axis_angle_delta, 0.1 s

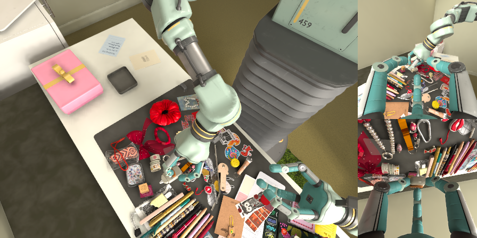R 627 -93 97, 58 -3 -81, 61 67 41, 25, tips 0 -24 146, 21 13 146, -10 6 142. L 524 95 207, 34 -94 8, -81 -25 53, 46, tips 0 31 147, 27 -15 147, -27 -15 147. Camera 722 -20 664, -36 -27 -90, -66 75 4

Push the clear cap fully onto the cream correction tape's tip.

right position: -1.0 1.1 2.3; rotation: 0.96 0.28 0.00 12.4; gripper: 1.0; thumb: 0.0 1.1 -0.5; index: -0.9 -1.4 -0.6; middle: -0.1 0.0 0.0
left position: 0.0 0.0 0.0; rotation: -0.85 0.52 -0.03 0.1; gripper: 4.7; thumb: 0.0 0.0 0.1; index: 0.0 0.0 0.0; middle: 0.0 0.0 0.0
